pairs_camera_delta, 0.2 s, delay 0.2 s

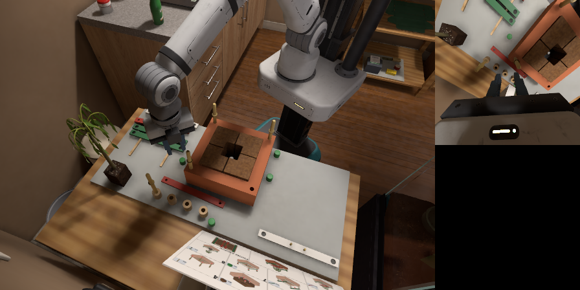R -113 7 680, 2 57 82, 93 -32 20, 28. Camera 797, -1 -57 -82

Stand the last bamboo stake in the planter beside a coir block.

position x=-78 y=+46 z=+4 rotation rx=-0.3 ry=+6.6 rz=+10.3
